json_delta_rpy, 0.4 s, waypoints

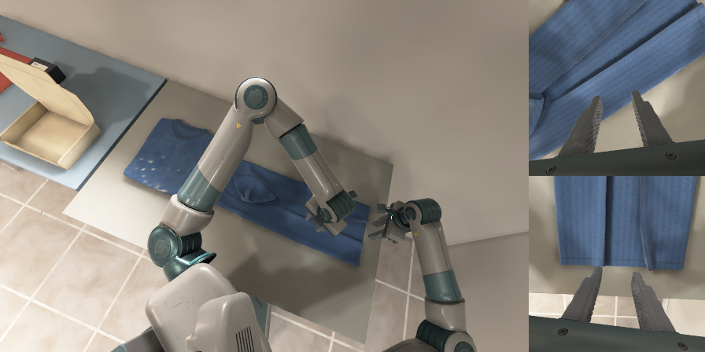R 661 -116 123, 0 0 -100, 91 42 0, 44. L 481 47 152, 9 0 -100, 7 -100 0, 44. Base. Camera 145 55 983, 33 27 -90, 78 -62 10

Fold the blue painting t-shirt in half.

{"right": {"position": {"x": -16.0, "y": -7.7, "z": -0.4}, "rotation": {"roll": 1.4, "pitch": -0.7, "yaw": -9.3}}, "left": {"position": {"x": 33.9, "y": -8.0, "z": -0.8}, "rotation": {"roll": 0.0, "pitch": 0.8, "yaw": 3.4}}}
